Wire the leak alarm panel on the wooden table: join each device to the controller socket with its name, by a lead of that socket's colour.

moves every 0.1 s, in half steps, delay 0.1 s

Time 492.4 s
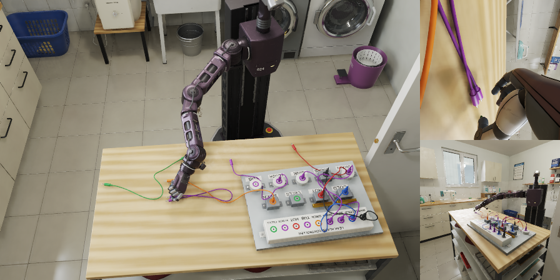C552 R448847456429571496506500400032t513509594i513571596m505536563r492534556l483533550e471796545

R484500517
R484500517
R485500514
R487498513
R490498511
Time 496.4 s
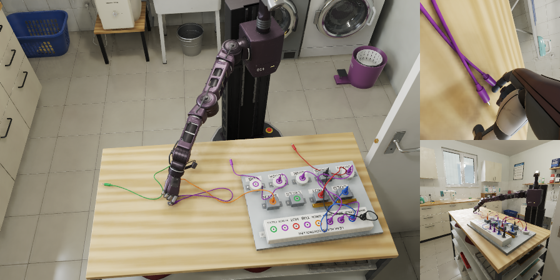C552 R445852456453588506506510401040t513504597i512575599m505536563r492534556l483533550e488800536

hold
hold
Ri500500499
R502500503e489496502
R501500502499500503500e475522513
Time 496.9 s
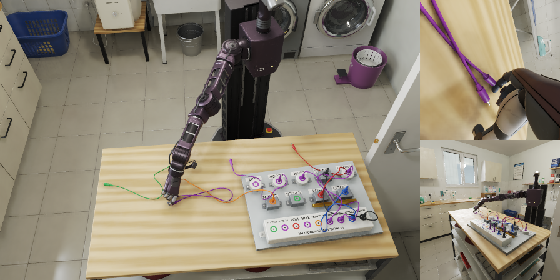C552 R445852456453588506506510401040t513504597i512576598m505536563r492534556l483533550e489799536

R503498505500500507500e454560533
R500496512498500513500e453572534
R506498513499500517500i501500501e466556533
R511498514499498522500
R519498512499498522500
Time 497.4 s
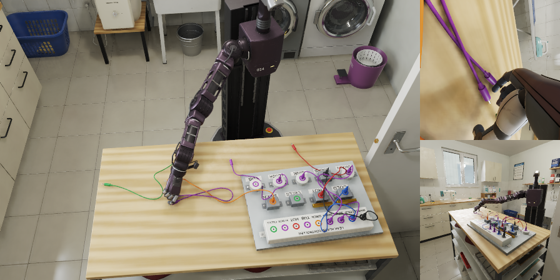C552 R445852457446584505505510401040t513504597i513576598m505536563r492534556l483533550e481810542

R521498508
R522500498
R520500490
R518498484
R517498482
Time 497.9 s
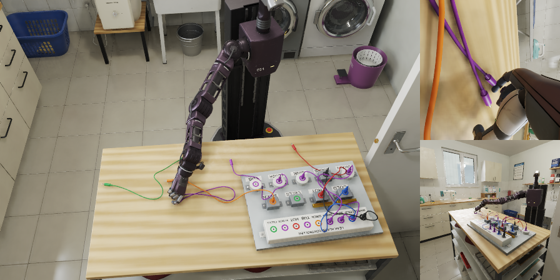C552 R449852456440580505505510401039t513504597i513575598m505536563r492534556l483533550e480814544

R515500479
R514500477
R512498481
R512496488i500501499
R507490496
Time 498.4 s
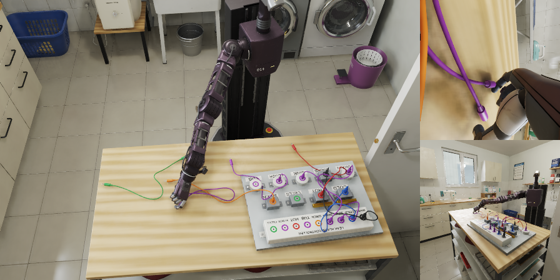C552 R452852451440580505506510401039t513504597i513575598m505537563r492534556l483533550e490806537

R503482501
R499476503i500501500
R500472507
R499478510
hold
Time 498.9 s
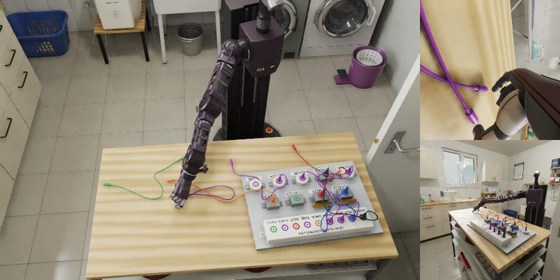C552 R453848450439579505506510401040t513503597i513576598m505536563r492534556l483533550e491804536

Ri500499500
hold
hold
R499498506498498504500t500504496i500493493
R498500508494496509500t501512494i501488494e476538522
R493502516488494515500t501511494i501489495
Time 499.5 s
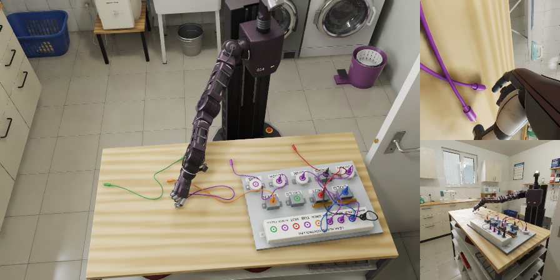C552 R453847451439579504506510401038t513504596i513573596m505537563r492534556l483533550e488806538

R491502520484492517500t501509497i501490499
R493502519486492516500i500495500
R498502513490494511500i500495500
hold
R500500504t500502500
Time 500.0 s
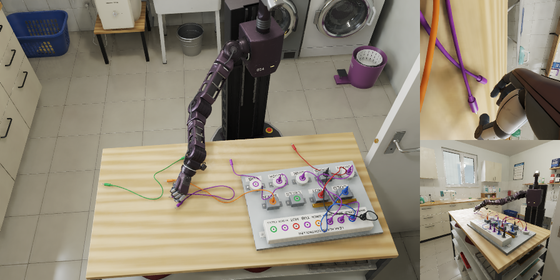C552 R451848454430571493511501401018t514517591i514559592m505536563r492534556l483533550e478818546

Rt500503500i500499500
Rt500504500
Rt500501499i500498499m500500499r500500499
R503502505500498500500t500503500i500498500
R502508508500496500500t500502499i500497499
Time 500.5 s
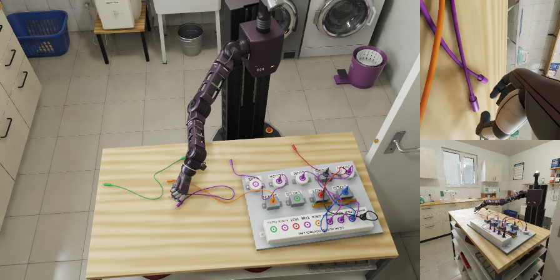C552 R450848454430571492511500401013t514521591i514557592m505536563r492534556l483533550e478818547

R502516511498494501500t501507498i501493498m500500498r500500498l500500498
R502522508t500501499i500498499m500500501r500500501l499500500
R503524505500496500500t501505499i501495499m500500499r500500499l500500499
R503518501t500499501i499503501m500500501r500500501l500500501
R502510499
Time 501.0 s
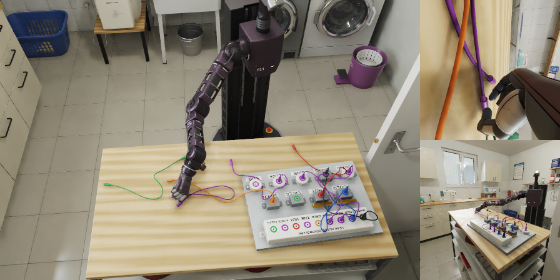C552 R451853455430571490515500401006t514525589i515552590m505536562r492533555l482533549e476821549

R503504498i499504501l500500501
hold
hold
R501500502
hold
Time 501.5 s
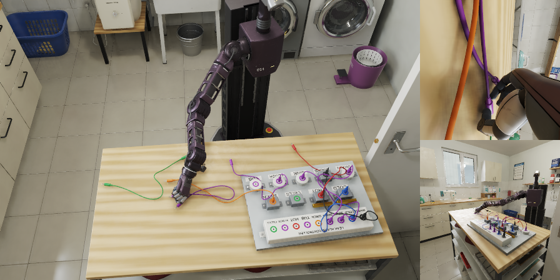C552 R451854454430571489515500401009t514524590i515555591m505536562r492534555l482533550e477821549

Ri500500501
Rt500505500i500496500
hold
R502500503i500495500
Ri500495500
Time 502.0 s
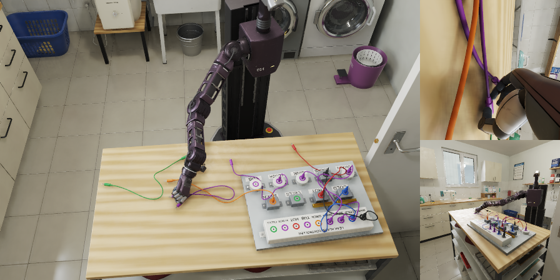C552 R451854454430571489515500401004t514527590i515553592m505536562r492534555l482533550e477821549

Ri501495500
Rt500498499i500498499
Rt501503498i501495497m500500499r500500498l500500499
Rt502508495i502491494m500500497l501500498
R501494502t502513493i503487492r500500497
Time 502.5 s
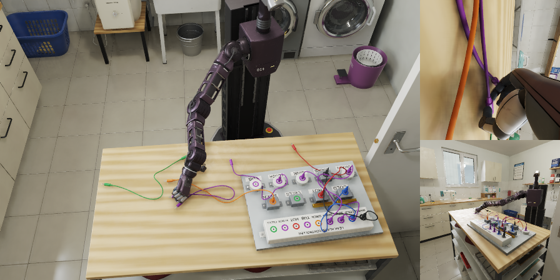C552 R451854454430571489515500401003t514528590i515550591m505536562r492534555l482533550e477821549

R502482503499502498500t502513492m500500497l501500498
R505464504500504496500t502513493i503487493m500500497r500500498l501500498
R507448507501506490500t501509496i502491496r500500498
R516438514501510483500t500506497i501493497m500500497r500500498l500500498
R525434522501514476500r500500498l500500498
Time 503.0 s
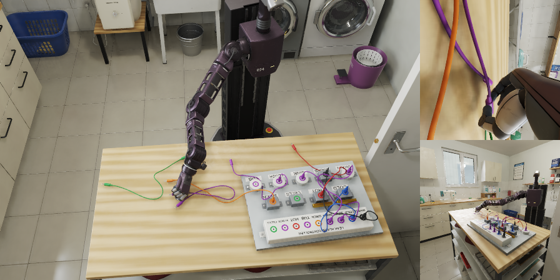C552 R452849455432573491513500401001t515528590i515549591m505536557r492533552l483533547e476819548

R539438533501516471500m500500498r500500498
R551446541501518467500t501509496i502492496m500501498r500500498l500501498
R558452544500518465500t501510495i502490495r500501498e477486509
R559454543498518466500t501512494i502489494e449446517
R559458546498518466500t502514493i502487492m500501499l500501499e432412523
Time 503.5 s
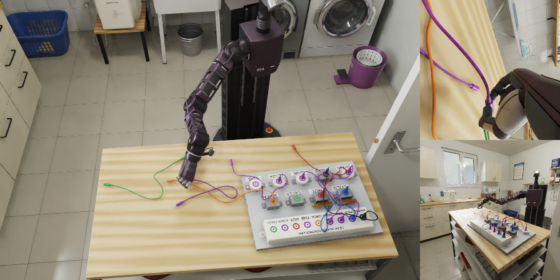C552 R462835463452588499499498400002t515528590i516549591m505537554r492533549l482534544e473816549

R556464553500520465500t502516491i503485490r499501499e435404528
R557468552499520463500e454418521
R563468541496520463500t502517491i503484490l500501500e470434516
R569472528496520463500r500501499e487452506
R574476513494520464500e499470498
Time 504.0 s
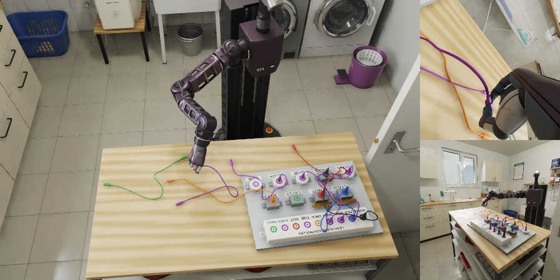C552 R478827473478598502483498401002t515529590i515549592m505538553r491535547l482535543e460797555

R578480501492520465500t502516491i503485490r500501500e508480490
R582484492490520464500t502511494i502489493r500501500e514482484
R583486486489520467500t501508496i501492495e520482479
R585486485489518467500i502492496e521482477
R585486485486518466500i502491495
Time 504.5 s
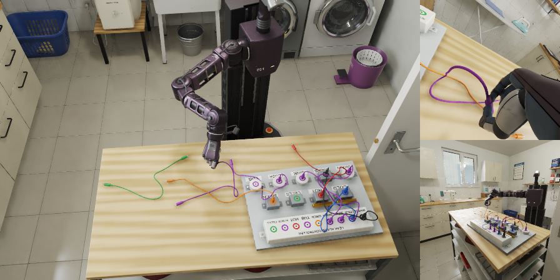C552 R498822473508600496466499406002t514529590i515549592m505538553r492536547l482535543e462791552

R583486486485520467500
R584490488483520468500
R586488487483520468500i501492495
R582494488483520468500t502508496
R571504489481520469500
